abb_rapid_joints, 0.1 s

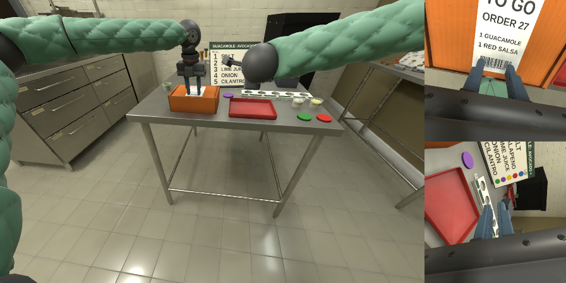R joints 128 35 -114 127 -138 77 14, 749 -56 188, 94 -1 -34, 34 0 94, 10. L joints 115 41 -104 99 107 -88 55, 795 174 93, 4 0 -100, -1 -100 0, 36. Torso joints 455. Base. Camera 146 11 345, 77 9 -63, 12 -99 0
T_ROB_R: MoveAbsJ [128.1,35.2,-113.5,127.4,-137.9,77.4,14.2], vmax, fine, tool0;
T_ROB_R: g_MoveTo 10.0;
T_ROB_L: MoveAbsJ [115.1,40.5,-104.4,98.8,106.9,-88.0,55.2], vmax, fine, tool0;
T_ROB_L: g_MoveTo 35.9;
Set_torso [454.7];
Set_base [0.0,0.0,0.0];

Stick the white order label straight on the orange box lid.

T_ROB_R: MoveAbsJ [128.0,35.2,-113.6,127.3,-137.9,77.4,14.2], vmax, fine, tool0;
T_ROB_L: MoveAbsJ [114.7,40.6,-104.4,98.9,106.7,-87.8,55.3], vmax, fine, tool0;
